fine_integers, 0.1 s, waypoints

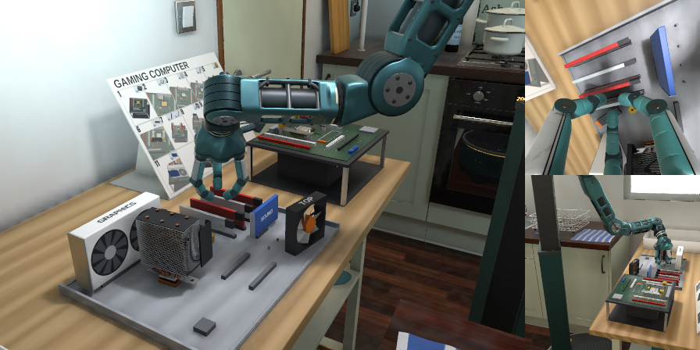R 515 -56 92, 8 -20 -98, -14 97 -21, 22, tips 0 -19 152, 16 10 153, -17 10 152. Base. Camera 431 759 488, 0 -91 -41, -100 0 0
51460,-5617,9198,-2347,30551,-3255,2213,0,-1945,15245,1649,952,15277,-1698,980,15227,0,0,0

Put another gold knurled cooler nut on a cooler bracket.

52591,-1491,7337,-6609,31141,-2056,2306,0,-1913,15250,1696,937,15290,-1723,952,15315,13,1,2
